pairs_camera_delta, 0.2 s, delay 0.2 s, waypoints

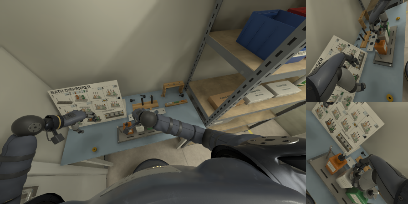R -91 122 643, -1 58 82, -56 -68 48, 24, tips 15 27 124, 24 65 125, 6 66 125, -10 41 57, -21 41 52. L -351 126 552, 0 57 82, -52 70 -49, 62, tips 15 -8 125, 24 -85 125, 6 -85 125, -10 -40 66, -21 -39 60. Base. Camera 739, 0 -58 -82

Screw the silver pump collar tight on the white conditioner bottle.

R: position x=+1 y=+1 z=+0 rotation rx=+0.3 ry=+26.1 rz=+36.6 grip=-14 thumb thumb_x=+3 thumb_y=+15 thumb_z=-4 index index_x=-2 index_y=-7 index_z=-2 middle middle_x=-1 middle_y=-8 middle_z=-2 ring ring_x=-1 ring_y=+3 ring_z=-1 little little_x=+0 little_y=+1 little_z=-1 | L: position x=+0 y=+0 z=+0 rotation rx=-0.1 ry=-0.1 rz=-0.5 grip=+1 thumb thumb_x=+0 thumb_y=+0 thumb_z=+0 index index_x=+0 index_y=-1 index_z=+0 middle middle_x=+0 middle_y=+0 middle_z=+0 ring ring_x=+0 ring_y=+0 ring_z=-1 little little_x=+0 little_y=+0 little_z=-1 | base forward=+0 left=+0 turn_left=+0.0
